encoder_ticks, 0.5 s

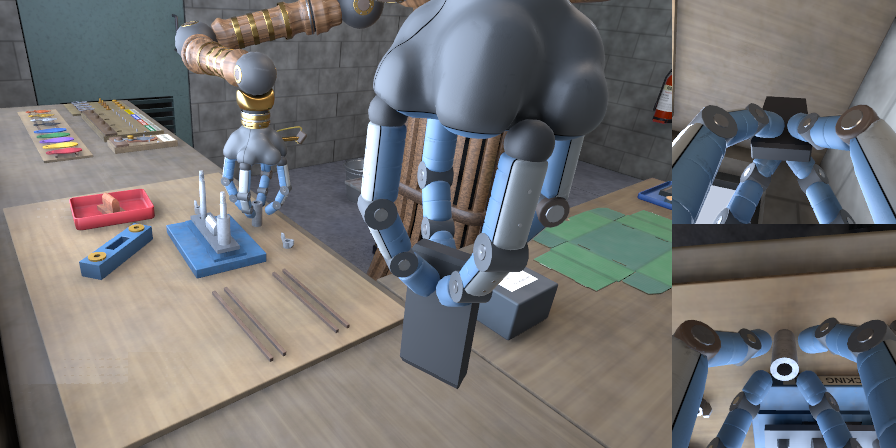R joints 30 75 -97 118 73 -91 48, 528 -10 922, 0 0 -100, 76 65 0, 40, tips 0 -29 179, 31 0 179, 0 31 179, -30 0 179. L joints 8 99 85 54 -94 -100 -90, 745 682 1192, 0 -1 -100, -88 47 0, 17, tips 0 18 178, 17 3 177, -4 -18 178, -19 -4 177. Torso joints 357. Base. Camera 990 857 1362, -56 -70 -44, -80 60 7
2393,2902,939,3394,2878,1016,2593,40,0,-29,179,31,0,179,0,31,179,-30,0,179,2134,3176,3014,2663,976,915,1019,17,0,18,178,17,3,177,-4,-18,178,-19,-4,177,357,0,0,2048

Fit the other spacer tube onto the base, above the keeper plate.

2394,2900,935,3394,2871,1017,2594,6,0,-16,178,19,0,178,0,17,177,-17,0,178,2134,3177,3013,2663,976,914,1019,2,-3,2,169,2,-11,168,11,2,166,-2,11,166,357,0,0,2048
